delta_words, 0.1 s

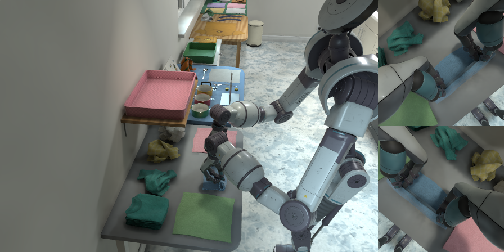R 160 1101 1340, 51 86 -7, -86 51 -5, 0, tips 22 46 154, 30 65 155, 6 64 153. L 138 1103 1181, 51 86 -8, 81 -51 -29, 0, tips 21 -46 154, 30 -65 155, 5 -61 153. Base. Camera 1892, -1 56 83, 100 1 0

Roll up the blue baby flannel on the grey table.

R left 12 down 8 away 3 tipnear 1 tipright 7 open 1t503532486i499477489m500491496 L left 12 down 7 away 2 tipnear 1 tipright 7t504466486i498521490m502508496 B500500500
